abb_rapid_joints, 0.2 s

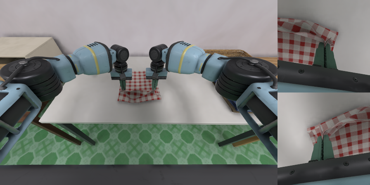R joints 115 11 -100 55 100 -86 44, 605 -95 102, -14 0 -99, 0 100 0, 2. L joints 114 11 -99 56 98 -87 45, 601 92 102, -14 1 -99, 0 100 1, 2. Torso joints 403. Base. Head 0 50. Camera 192 0 543, 64 0 -77, 0 -100 0
T_ROB_R: MoveAbsJ [115.0,10.9,-100.0,55.3,100.3,-86.2,43.6], vmax, fine, tool0;
T_ROB_R: g_MoveTo 2.4;
T_ROB_L: MoveAbsJ [114.4,11.0,-98.7,56.4,98.5,-87.0,44.9], vmax, fine, tool0;
T_ROB_L: g_MoveTo 2.3;
Set_torso [402.8];
Set_base [0.0,0.0,0.0];
Set_head [-0.1,49.9];

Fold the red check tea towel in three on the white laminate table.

T_ROB_R: MoveAbsJ [114.0,6.3,-99.4,44.6,101.9,-90.3,37.8], vmax, fine, tool0;
T_ROB_L: MoveAbsJ [113.6,6.8,-98.0,46.5,100.2,-90.6,39.1], vmax, fine, tool0;
T_ROB_L: g_MoveTo 0.0;
